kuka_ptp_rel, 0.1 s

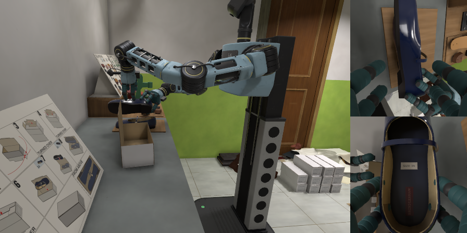R joints 13 47 -35 118 59 -26 154, 513 -73 144, 61 72 -32, -4 -38 -92, 59, tips 19 -36 131, 19 39 131, -19 34 131, -19 -32 131. L joints 71 6 -47 56 77 -92 125, 579 -24 216, -5 -52 -85, -8 -85 52, 56, tips 19 36 131, 19 -36 131, -19 -36 131, -19 36 131. Torso joints 681. Base. Camera 514 993 381, -14 -95 -26, -99 14 4

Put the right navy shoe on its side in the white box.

R: GRIP(43.9)
L: PTP_REL {A1 0.00, A2 -0.02, A3 0.02, A4 -0.05, A5 -0.02, A6 0.00, A7 -0.02}
L: GRIP(55.9)
